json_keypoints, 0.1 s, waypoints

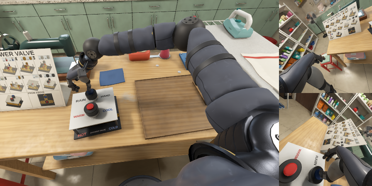R 589 -10 153, 0 -1 -100, 54 84 -1, 37, tips 15 21 124, 24 72 125, 6 73 125, -10 40 66, -22 40 59. L 290 466 314, 0 0 -100, -98 -18 0, 96, tips 15 12 123, 21 -106 124, 4 -106 125, -13 -107 122, -28 -104 102. Base. Head -30 50. Camera 115 -38 593, 56 -32 -77, -50 -87 0
{"right": {"points": [589.2, -9.7, 273.4, 573.4, -34.4, 153.6, 604.0, 13.6, 153.2], "thumb": [15.0, 20.8, 124.4], "index": [24.1, 72.4, 125.3], "middle": [5.9, 73.0, 125.2], "ring": [-9.9, 40.0, 65.9], "little": [-21.5, 39.5, 59.2]}, "left": {"points": [290.6, 465.9, 433.9, 233.2, 455.3, 314.1, 347.3, 476.6, 313.7], "thumb": [15.1, 12.1, 123.1], "index": [21.1, -105.7, 124.2], "middle": [4.0, -106.2, 125.3], "ring": [-12.5, -106.9, 121.6], "little": [-28.1, -104.4, 102.2]}, "base": [0.0, 0.0, 0.000], "head": [-0.525, 0.874]}

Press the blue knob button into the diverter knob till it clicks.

{"right": {"points": [588.0, -11.1, 270.8, 572.8, -34.3, 150.6, 604.0, 14.0, 151.1], "thumb": [14.9, 21.3, 124.5], "index": [24.1, 72.2, 125.3], "middle": [5.9, 73.5, 125.2], "ring": [-10.0, 40.1, 65.4], "little": [-21.3, 39.5, 59.3]}, "left": {"points": [290.7, 466.4, 433.3, 233.9, 456.2, 313.2, 348.1, 476.5, 313.4], "thumb": [15.0, 12.0, 123.1]}, "base": [0.1, 0.0, 0.000], "head": [-0.518, 0.874]}
